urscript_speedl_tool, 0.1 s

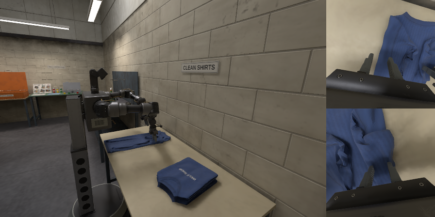R -75 685 1417, 13 99 7, 49 -1 -87, 38. L -179 600 1640, 25 96 13, 49 0 -87, 41. Base. Camera 722, 0 24 97, 100 -2 0

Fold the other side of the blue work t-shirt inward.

speedl(in_tool([0.000, 0.000, 0.000, 0.00, 0.00, 0.00]), a=5) # right
rq_move(166) # right
speedl(in_tool([0.000, 0.000, 0.000, 0.00, 0.00, 0.00]), a=5) # left
rq_move(160) # left
set_base([0.000, 0.000, 0.00])
